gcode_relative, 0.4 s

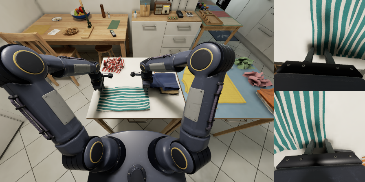R 474 -60 834, 0 0 -100, 100 1 0, 35. L 459 250 834, 0 0 -100, -100 -3 0, 36. Base. Head 0 56. Camera 43 1 1441, 56 0 -83, 0 -100 0

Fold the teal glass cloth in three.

T1 G91 G1 X-5.9 Y0.7 Z0.0 A0.0 B-0.3 C0.0 S19.6
T2 G91 G1 X-5.9 Y0.3 Z0.5 A0.1 B-0.1 C0.0 S20.0
